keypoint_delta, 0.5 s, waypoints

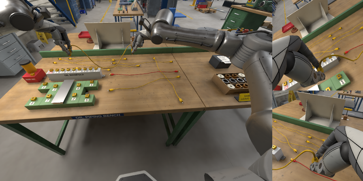R -18 297 624, -50 86 -9, -18 0 98, 2, tips 16 38 135, 17 63 136, 7 49 67, -11 47 60. L -331 244 507, 14 99 -2, 2 -2 -100, 2, tips 16 -38 135, 17 -62 137, 7 -49 67, -11 -47 60. Base. Head -9 46. Camera 539, 0 72 69, 100 0 0

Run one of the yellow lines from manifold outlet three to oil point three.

R500500500500500505502500496t501520493i504481493m500500500r500499500 L500499500500499504500499495t502480493i504521492m500500500r500501500 B500500500
